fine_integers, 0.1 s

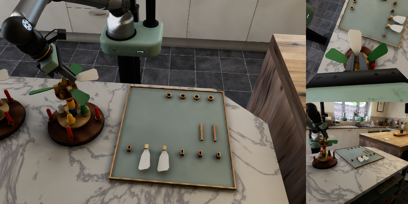R 634 -48 1103, -21 44 -88, 91 41 -1, 11. Base. Camera 1302 287 1699, -69 -6 -72, -9 100 0
63422,-4831,110330,-14632,-22582,-3626,1078,0,0,0

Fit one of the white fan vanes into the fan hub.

63389,-4855,109497,-14649,-22583,-3640,0,-2,17,0
